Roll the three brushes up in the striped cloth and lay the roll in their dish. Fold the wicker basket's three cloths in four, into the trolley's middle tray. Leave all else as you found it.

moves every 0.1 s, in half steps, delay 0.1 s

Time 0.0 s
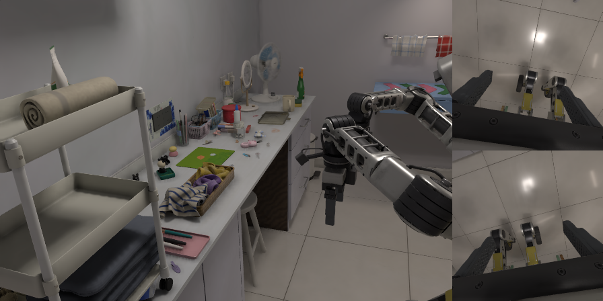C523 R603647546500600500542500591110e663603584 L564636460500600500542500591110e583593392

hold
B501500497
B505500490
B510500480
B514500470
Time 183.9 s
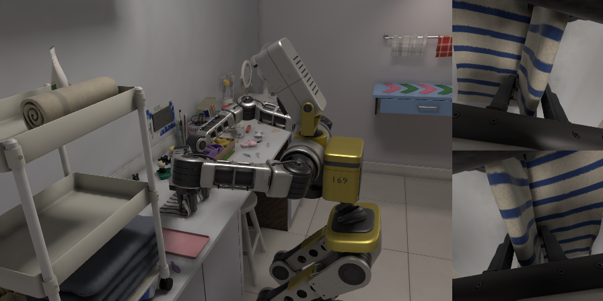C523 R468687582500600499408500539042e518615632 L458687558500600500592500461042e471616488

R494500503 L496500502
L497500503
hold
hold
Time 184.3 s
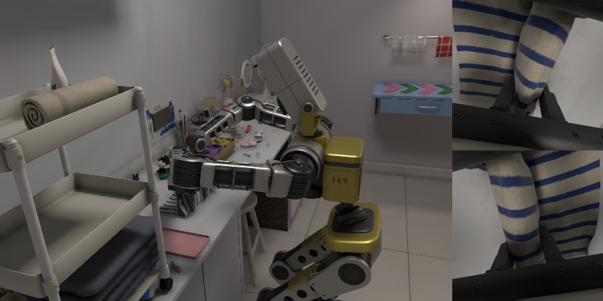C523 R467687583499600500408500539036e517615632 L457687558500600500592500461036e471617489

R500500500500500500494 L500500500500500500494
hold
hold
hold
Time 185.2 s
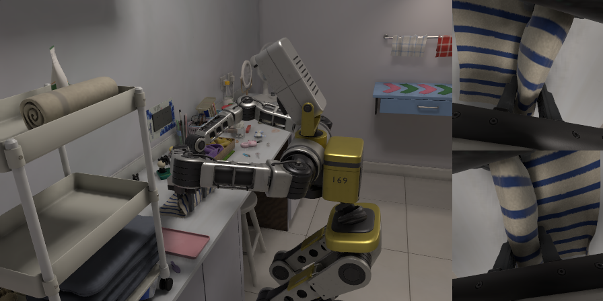C523 R467687583500600500408500539032e517615632 L457687558500600500592500461026e471617489

R500500497500500500500 L500500500500500500490
R501500499 L500500500500500500491
L500500500500500500493
R500500500500498500490 L500502500500500500493
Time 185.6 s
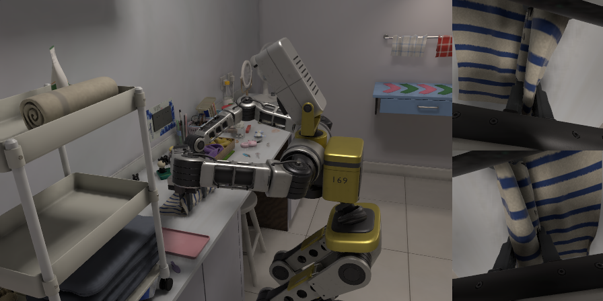C523 R467687583501600500408501539021e517615632 L457687558500600500592500461013e471617489

R499500501500500500490 L501504499500500500493
R499500501500500500492 L500504500500500500494
R499500501500500500492
R500500500500500500492
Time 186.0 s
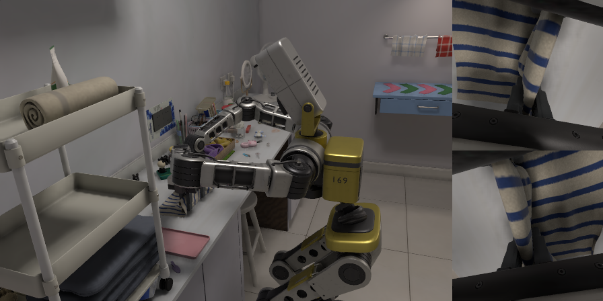C523 R467687583501600500408501539016e517615632 L457687558500600500592501462013e471616489

hold
hold
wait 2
R497500500506500511500 L501504499504500510500e503492491
R497498500510500521500 L501504499507502518500
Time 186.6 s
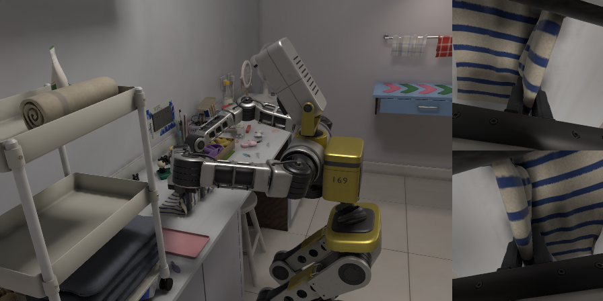C523 R467687583500600500408499539016e517615632 L457687558499600501592502462013e471616489

R499496501512500525500e510468501 L500504500509502522500
R497496503510500524500 L500502500510500524500
R497496500510500524500 L500502500510500524500
R497496500510500524500 L499500499510502524500
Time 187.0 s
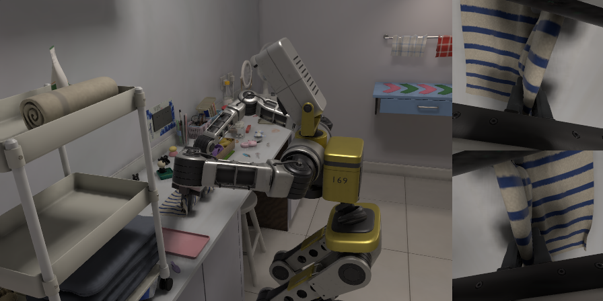C523 R467686583481598508410479537016e519610632 L457686558481598508590521463013e472614485

R499494501512500525500 L500498500510502524500
R499494501512500525500 L500498500510500524500
R499496501512500525500 L501498499510502524500e504494487
R499496501512500525500 L501498499510502524500
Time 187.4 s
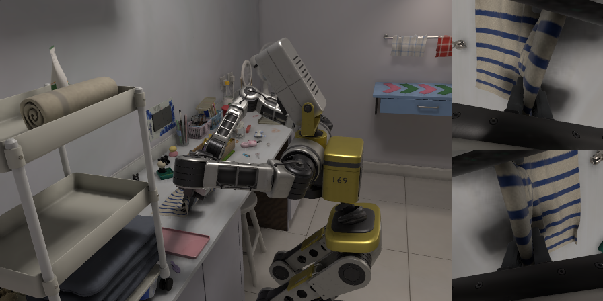C523 R467686583463591517415460535016e520605631 L456686559463592516585540465013e473613481

R497496500512500525500e499480477 L501498499510502524500
R496496502512502525500 L500498500510502524500
R497494500512502525500 L500498500510500524494
R499494501509500522515 L500498500512500522517
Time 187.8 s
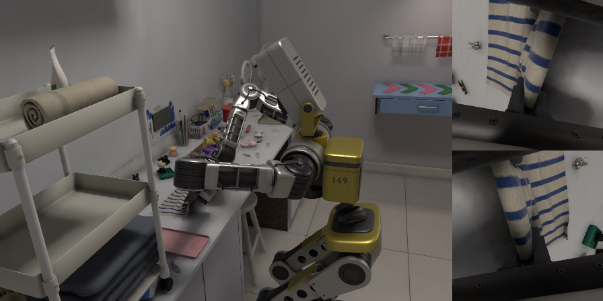C523 R466685583446581524425441530015e520601626 L456685558447581524575558469011e474614479

R497494503506500514500 L499496501506500514500
R497496503 L499498501500500503500
hold
R500498500 L500498500
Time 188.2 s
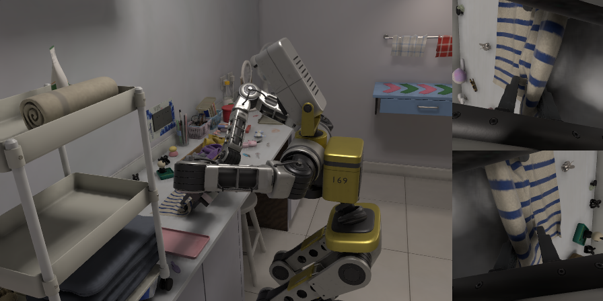C523 R466684583440575528430434528030e519601623 L456684559440575527570566471028e473616479

R511486494500500500497 L510486496
R522472488 L521472490
R535456484499500499503 L534454482e512470481
R543448483498502496500 L539448479500500497500e518462478
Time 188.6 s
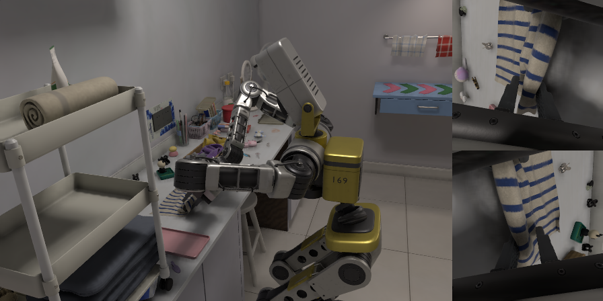C523 R469679582440575527430434528028e520598623 L459680557440576527570565471028e474614477

R537458491495502487500 L529458481494500489500
R521476501491500478500 L514474486490500479500
R512486508488500475500e519494535 L501486490487500473500
R509490508487500473500e515500534 L497490492487500473500
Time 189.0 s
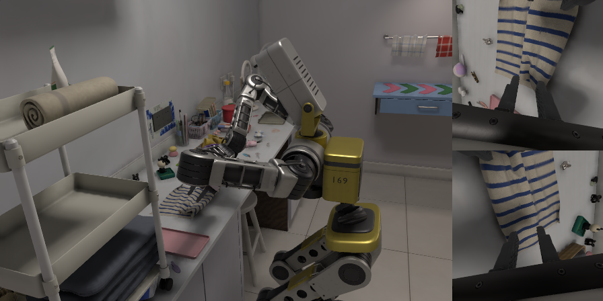C523 R476671581449583524423444531030e525593627 L464672553449583523576556468028e478607473

R507492510487500473500 L497492492488500475500
R507494510488500475500 L497492492488500475500
R509494511488500475500 L497492492488500475500
R509492511488500475500 L497492492488500475500
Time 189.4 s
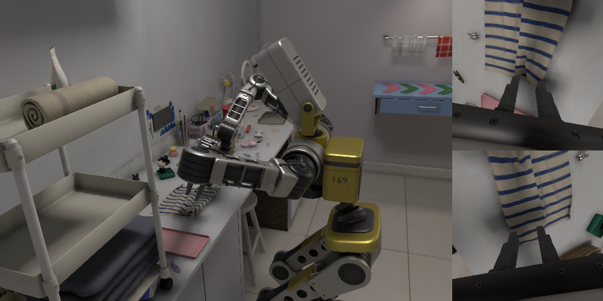C523 R478669583467593515414463536030e527594634 L464670551467593515586536464028e479605472

R507492513488500475500 L498492493488498475500
R507490510488500475500 L500490492488498475500
R509490511489500473500 L498490490488500475500
R509490511488500475500 L497492492488500475500
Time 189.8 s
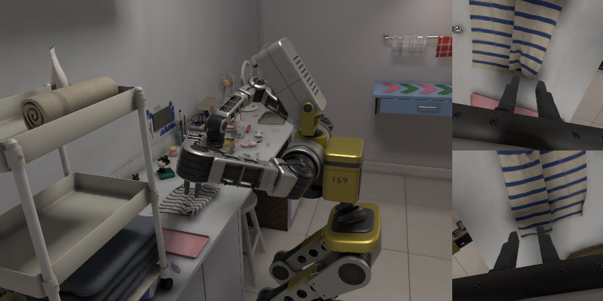C523 R480667585486599506409484538030e528598639 L463667550486599506591515462028e478605474

R506494508490500479500 L498494493490500479500
R503494506494500486500e499504501 L500494497494500486500
R503496503 L500496497498500493500
R501500501500500497500
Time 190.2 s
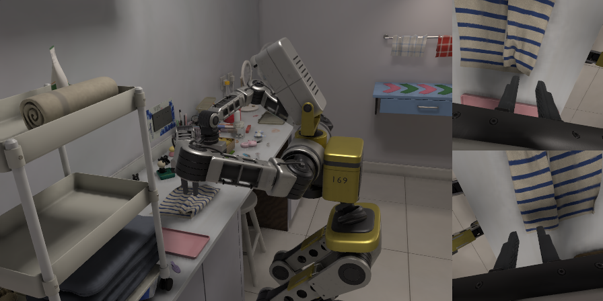C523 R481666587499600500408499538030e528601641 L463666548500600500592500461028e477606477

hold
hold
R496504504 L494506500
R492510512501500501503 L487512502
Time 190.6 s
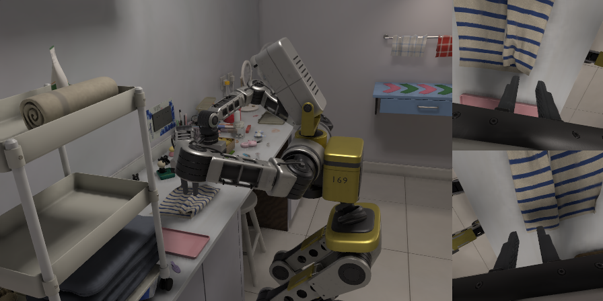C523 R481666587500600500408500538030e528601641 L463666548500600500592500461028e477606477

R488518519 L482520502499498501500e496504510
R485522522500498500500 L479524502e496504510
R484524523 L477526503500498500500e495508511
R484526523499498501505 L476526505
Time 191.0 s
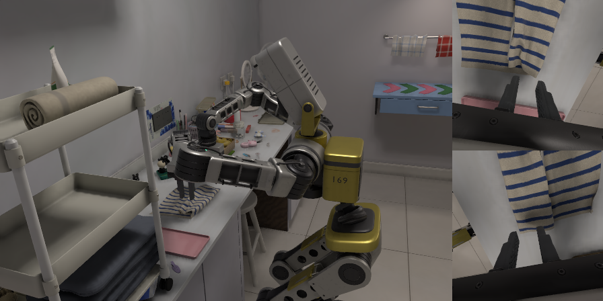C523 R478670591500600500407500538031e527603642 L459671549500600500593500462028e476607479

R484524523 L477526503500498500500
R484522523500498500500 L477526503
R484524523 L476528502500498500500
R484524523 L477528503500498500503
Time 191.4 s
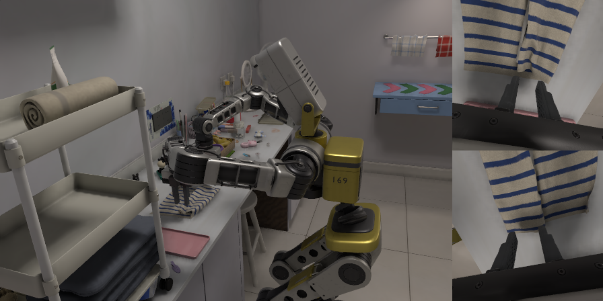C523 R474675596500600500407500536035e527607644 L454677549500600500593500463028e474610481

R485526522501498501500 L483530503
R486528517501498501503 L490532502
R492532509e496510499 L497534503
R496534504 L502532504
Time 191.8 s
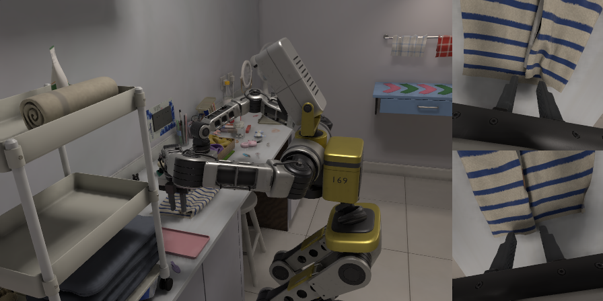C523 R471681600500600500406500535038e526611645 L451683550500600500593500464031e473614483

R499528501 L504518510
R500524500 L506506514
L502502510500498500500
R500524497 L499502504
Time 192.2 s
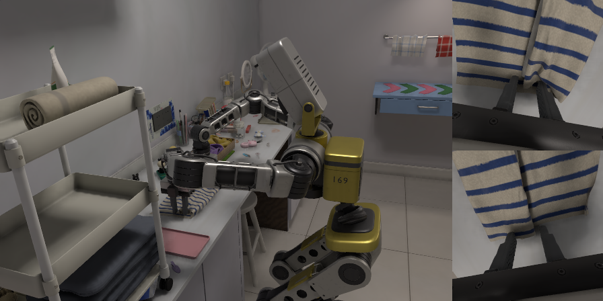C523 R471684601500600500406500535039e526612644 L452687552500600500593500464031e472616485

hold
hold
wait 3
L496502499
hold
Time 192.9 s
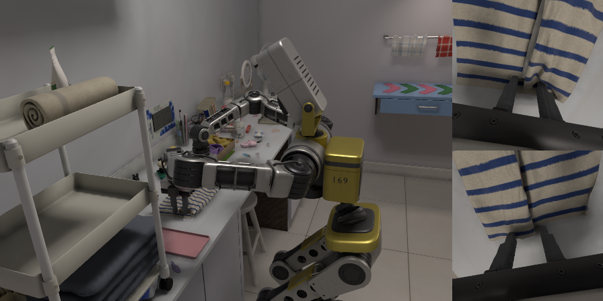C523 R471684601500600500406500535039e525613644 L452687552500600500594500465031e472616485

L497502500
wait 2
R500520500
R502518504500502503496
R502518507
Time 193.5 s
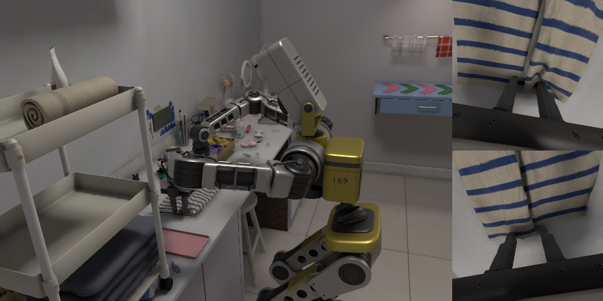C523 R471684601500600499406500535038e526613645 L451687552500600500594500465031e472616485

R502518510
hold
hold
R500498500
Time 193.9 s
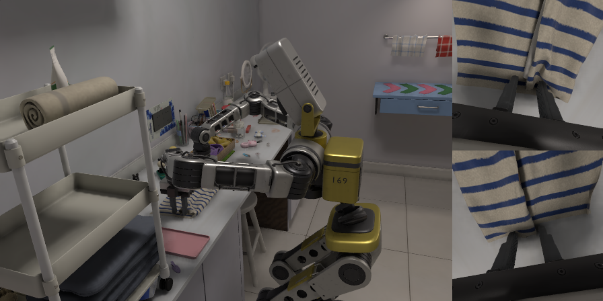C523 R471687602500600499407500536035e526614646 L451687552500600499594500465031e472616485

hold
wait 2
R500502500
R500508500
R500512500
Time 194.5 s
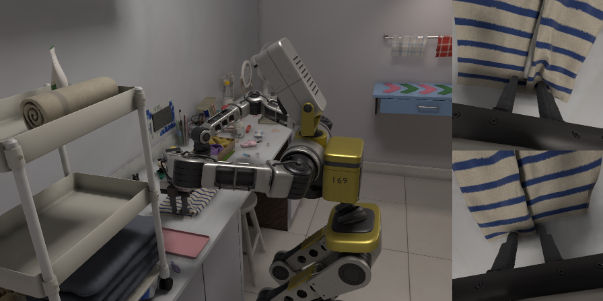C523 R471686602499600500407499536035e526614646 L451687552500600500594500465031e472616485

R500512500
R500512500
R500500500
hold
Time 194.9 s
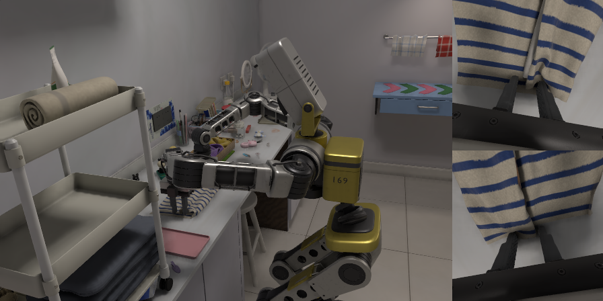C523 R471688602499600500407499536035e526614646 L451687552500600500594500465031e472616485

hold
hold
hold
hold
R500500500501500499490 L501500501500500500491
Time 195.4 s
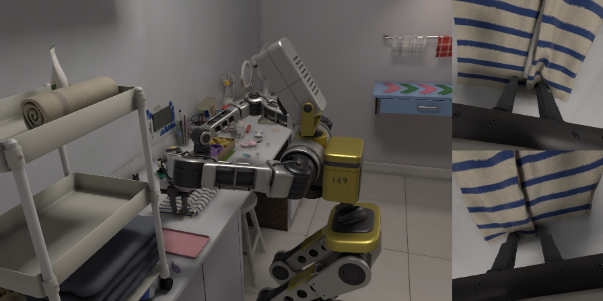C523 R471688602499600500407499536035e526614646 L451687552500600500594500465031e472616485

R500500500501500499480 L503498500500500500483
R500500497 L503498500
hold
hold
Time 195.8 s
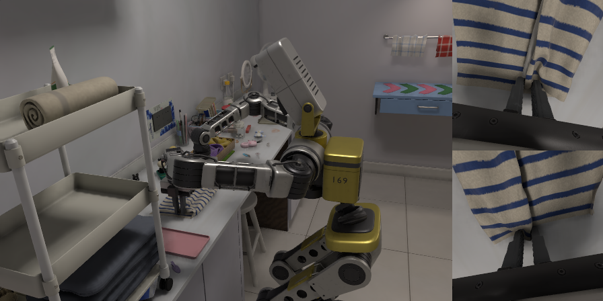C523 R471688602500600500407500536015e526614645 L452687552500600500594500465014e472616485

R500500500500500500493 L500500500500500500493
R500500500500500500493 L500500500500500500493
L500502500500500500495
hold
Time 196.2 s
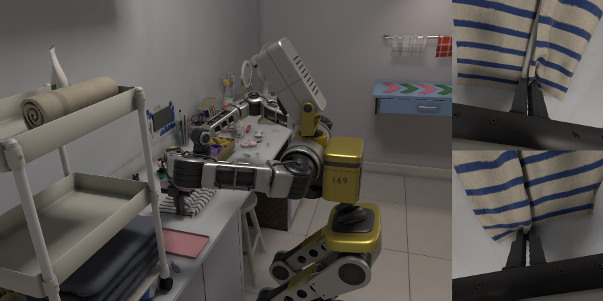C523 R471688602500600500407500536007e526614645 L452687552500600500594500465004e472616485

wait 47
L500500500
hold
hold
hold
hold
hold
hold
hold
L503500500
hold
hold
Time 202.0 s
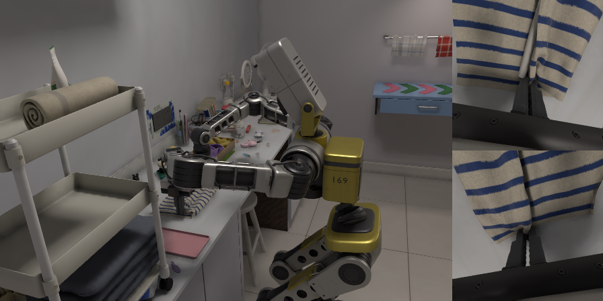C523 R471688602500600500407500536007e526614645 L452687552500600500594500465002e472616485

hold
R501492499 L500494500
R503484497 L500488500503502500500
R506476497 L503478497
R508470497499498499500 L507470496
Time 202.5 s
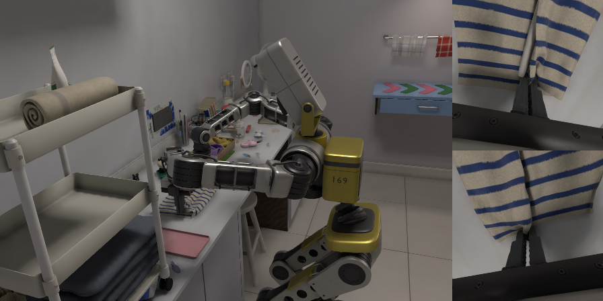C523 R471686602500600500407500536007e526614645 L452685552500600500593500464002e472615484

R514470494 L514468494
R520474491500500500500 L518472493
R524478490 L521476490
R525482488 L525480488
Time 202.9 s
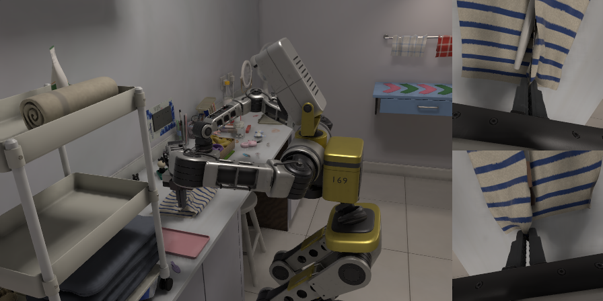C523 R474680600500600500406500535007e528610647 L455679551500600501593501464002e473613481

R527484487e510484504 L528480488
R527486487e510480501 L525482488
R524490490 L521486490
R515492493 L515490493
